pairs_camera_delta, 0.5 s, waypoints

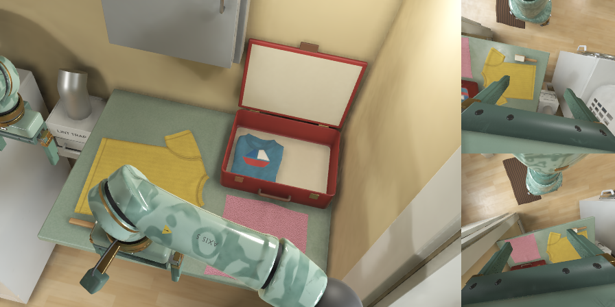R -146 180 699, -8 57 81, -96 -25 8, 110. L -425 -5 891, -8 57 81, -96 -25 8, 110. Base. Camera 1114, 8 -57 -81

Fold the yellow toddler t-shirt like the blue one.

R: position x=-1 y=+0 z=+1 | L: position x=-1 y=+0 z=+0 | base forward=+48 left=+12 turn_left=+0.0
